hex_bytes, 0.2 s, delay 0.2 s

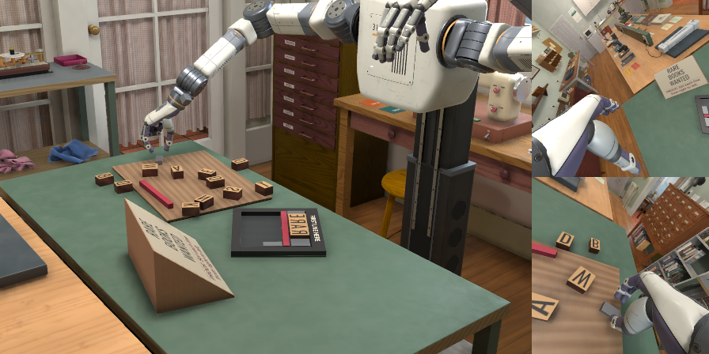R -313 685 1939, 0 100 0, -99 0 -11, 29, tips 15 25 125, 24 68 125, 6 69 126, -10 40 66, -22 39 59. L 245 244 1220, 0 100 0, 80 0 60, 96, tips 15 12 123, 21 -106 124, 4 -106 125, -13 -107 122, -28 -104 102. Base. Camera 744, 0 37 93, 100 -1 0

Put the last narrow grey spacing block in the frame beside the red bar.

7FE801820800800800B2E800800800800800800800800800800800800800800800800800800800800800000800800800800800800800800800800800800800800800800800800
